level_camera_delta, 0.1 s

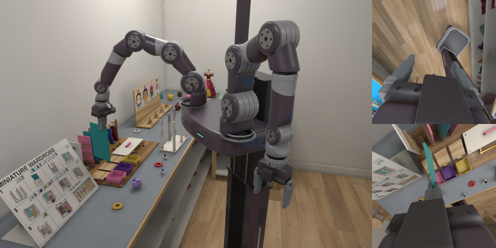R -425 570 1353, -13 99 9, 54 0 84, 3. L 273 579 788, 0 100 0, -69 0 72, 94. Base. Camera 867, 0 38 93, 100 1 0

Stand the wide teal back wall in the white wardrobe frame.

R547475502500516499497 L500500500500500500500 B500500500
